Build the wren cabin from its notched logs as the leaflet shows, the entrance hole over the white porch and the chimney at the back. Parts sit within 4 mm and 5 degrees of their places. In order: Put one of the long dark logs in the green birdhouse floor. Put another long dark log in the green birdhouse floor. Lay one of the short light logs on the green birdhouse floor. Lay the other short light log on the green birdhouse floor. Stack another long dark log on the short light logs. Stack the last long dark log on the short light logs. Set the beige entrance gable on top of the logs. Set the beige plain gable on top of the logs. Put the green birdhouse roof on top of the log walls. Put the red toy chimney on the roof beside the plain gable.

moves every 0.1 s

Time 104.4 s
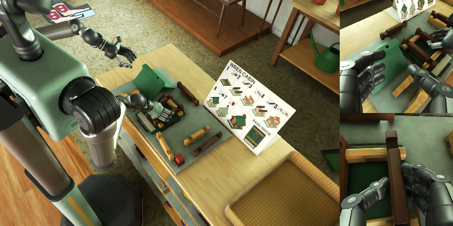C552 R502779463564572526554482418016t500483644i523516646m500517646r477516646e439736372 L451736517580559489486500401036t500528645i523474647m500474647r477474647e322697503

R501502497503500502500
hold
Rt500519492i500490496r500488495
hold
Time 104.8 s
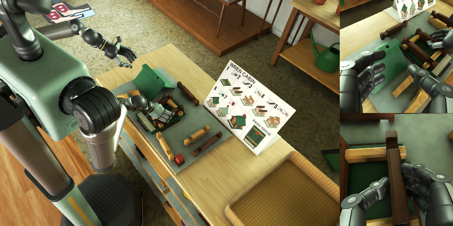C552 R502780462562573529554487417016t500483644i523516646m500517646r477515646e439736370 L451736517580559489486499401036t500528645i523474647m500474647r477474647e322697503

hold
R500500499t500511496i500495498m500493498r500493498
Rt500501500i500499500m500499500r500499500
R501501499t500500499i500501500m500501500r500501500
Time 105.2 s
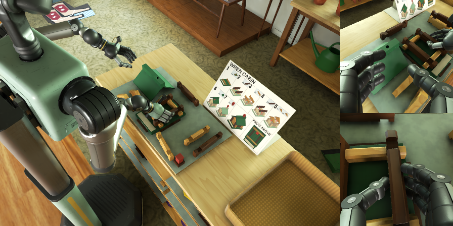C552 R502780462562573529554487417017t500482644i523516646m500517647r477516646e439736370 L451736517580559489486500401036t500528645i523474647m500474647r477474647e322697503

Rt500500499i500501500
R500500499t500500499i500501500m500501500r500501500
R500499499t500499500i500501500m500501500r500501500
R500496499t500496500i500505500m500505500r500505500
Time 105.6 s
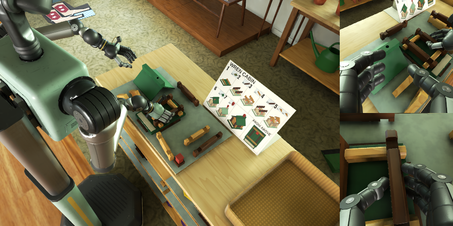C552 R502781462562573529554487417021t500480644i523517646m500519647r477517647e439736370 L451736517580559489486500401036t500528645i523474647m500474647r477474647e322697503

R500493499t500491500i500511500m500508500r500509500
R499485499t500488500i500512500m500510500r500512500
R500477498t500491501m500508500
R505470495e495498509
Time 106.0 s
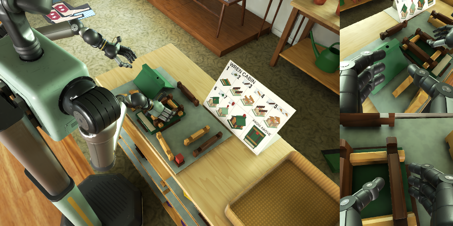C552 R502775462562573529554487417040t500470645i523529647m500528647r477528647e438736371 L451736517580559489486500401036t500528645i523474647m500474647r477474647e322697503

R512469489500500501500e495498507
R524479479501500501500t500499500e500501496
R536492470501500501500e511503481
R542501465502500502500e519504470
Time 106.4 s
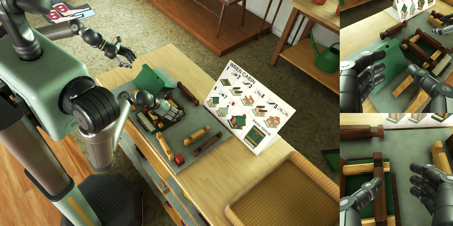C552 R512766455561574530555488417044t500468645i523530647m500530647r477530647e439736369 L451736517580558488486499401036t500528645i523474647m500474647r477474647e322697503

R542504464502500502500e520502465
R539505466
R537505468501500501500
R531505473502500502500
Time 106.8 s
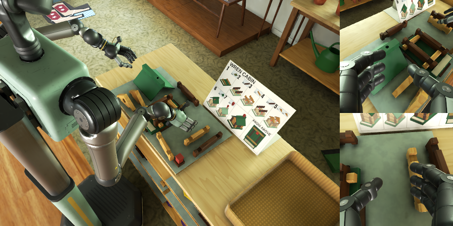C552 R530768441559575531555491417045t500468645i523530647m500530647r477530647e445736355 L452736517580559489486500401036t500528645i523474647m500474647r477474647e322697503

R526506477
R520508482e493498495
R514508487501499500500e494499498
R507505492
